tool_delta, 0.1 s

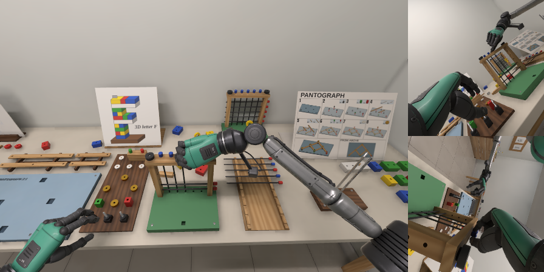R -66 368 356, -61 49 62, -71 0 -70, 3, tips 14 34 124, 16 60 125, 7 45 63, -10 43 56, -22 42 51. L -305 481 197, 34 66 67, -31 75 -58, 36, tips 19 -16 126, 21 -67 126, 4 -67 125, -9 -33 68, -20 -33 62. Base. Head 0 35. Camera 1354, 0 64 77, 100 0 0

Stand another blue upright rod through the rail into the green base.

R500498478500500502503t501497500i500503500m500500500r500500500l501499501 L500500500500500500501t500500500i500500500r500500499l501500500 B500500500
